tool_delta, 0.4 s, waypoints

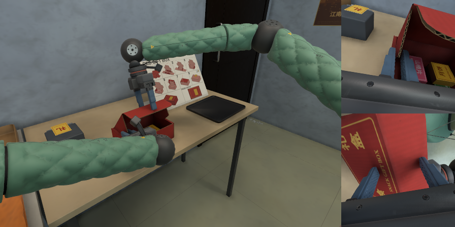R -95 310 661, 20 95 -23, 63 -31 -71, 77. L -170 386 589, -65 21 74, 75 0 66, 12. Base. Camera 485, -1 46 89, 100 2 0

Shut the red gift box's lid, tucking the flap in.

R500499500500500500499 L498486472497497505488 B500500499
